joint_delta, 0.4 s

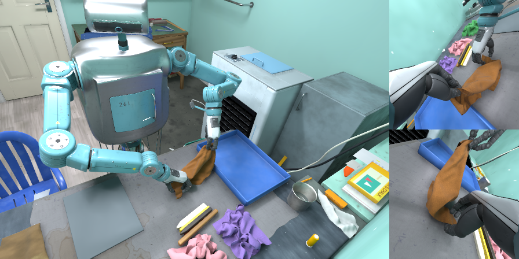R joints 82 19 -102 88 71 -34 3, 478 40 26, 4 2 -100, 31 95 3, 30, tips 15 26 124, 21 70 125, 4 71 125. L joints 50 61 -45 135 52 -79 42, 427 217 158, -4 1 -100, -94 34 4, 0, tips 13 -42 124, 22 -51 126, 4 -54 124. Torso joints 298. Base. Camera 945 -253 814, -62 46 -64, 53 84 9

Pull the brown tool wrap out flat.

R497494487488499515500504t500496501i500501501m500500501 L502500501501502498500500t506474487i496521490m501504497 T499 B500500500
